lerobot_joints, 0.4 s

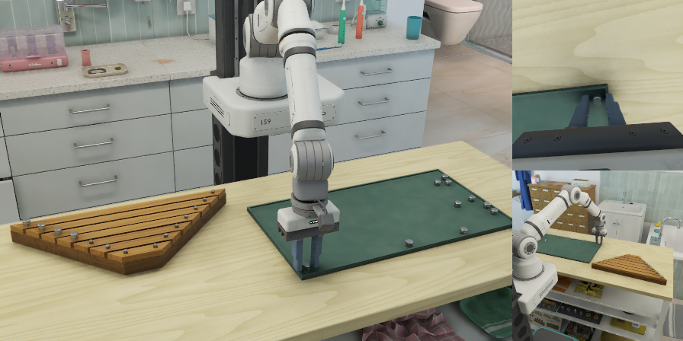R joints 15 60 73 0 47 -14, 702 -167 27, 0 0 -100, -1 -100 0, 26. Torso joints 590. Base. Camera 1626 -635 746, -83 32 -45, 36 93 1
{"j1.pos": 14.6, "j2.pos": 60.5, "j3.pos": 72.5, "j4.pos": 0.1, "j5.pos": 47.1, "j6.pos": -14.3, "grip.pos": 24, "t1.pos": 590.2, "forward.pos": 0.0, "left.pos": 0.0, "turn_left.pos": 0.0}

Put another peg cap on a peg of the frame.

{"j1.pos": 14.6, "j2.pos": 60.8, "j3.pos": 72.5, "j4.pos": 0.0, "j5.pos": 46.8, "j6.pos": -14.3, "grip.pos": 0, "t1.pos": 590.1, "forward.pos": 0.0, "left.pos": 0.0, "turn_left.pos": 0.0}
